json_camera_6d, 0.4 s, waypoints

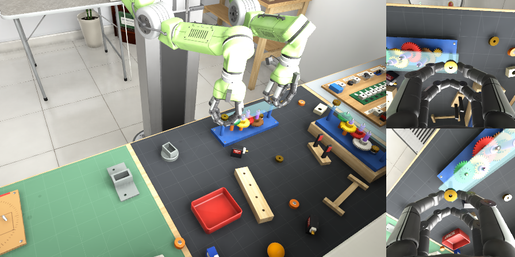R 98 -28 893, -7 76 65, 98 17 -9, 19, tips 19 -17 146, 18 18 146, -18 6 142, -18 -6 142. L 293 -92 979, -4 75 66, 86 -31 41, 18, tips 19 17 145, 18 -17 145, -18 -6 142, -18 5 141. Base. Camera 688, 6 -72 -69
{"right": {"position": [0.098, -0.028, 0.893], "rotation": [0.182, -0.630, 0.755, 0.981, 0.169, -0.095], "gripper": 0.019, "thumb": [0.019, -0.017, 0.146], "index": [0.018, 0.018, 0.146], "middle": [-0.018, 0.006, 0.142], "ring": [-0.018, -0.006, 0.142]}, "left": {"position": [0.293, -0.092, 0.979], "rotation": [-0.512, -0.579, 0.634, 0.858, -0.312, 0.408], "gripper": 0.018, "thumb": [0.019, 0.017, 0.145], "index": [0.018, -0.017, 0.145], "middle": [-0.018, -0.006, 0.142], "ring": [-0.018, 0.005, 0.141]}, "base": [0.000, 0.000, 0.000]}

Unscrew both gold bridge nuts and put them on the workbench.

{"right": {"position": [0.114, -0.032, 0.898], "rotation": [-0.694, -0.486, 0.531, 0.720, -0.445, 0.533], "gripper": 0.004, "thumb": [0.019, -0.007, 0.142], "index": [0.018, 0.003, 0.141], "middle": [-0.018, 0.005, 0.141], "ring": [-0.018, -0.005, 0.142]}, "left": {"position": [0.300, -0.101, 0.989], "rotation": [-0.996, -0.065, 0.055, 0.084, -0.679, 0.729], "gripper": 0.003, "thumb": [0.019, -0.004, 0.136], "index": [0.018, 0.009, 0.133], "middle": [-0.018, 0.009, 0.133], "ring": [-0.018, -0.010, 0.133]}, "base": [0.000, 0.000, 0.000]}
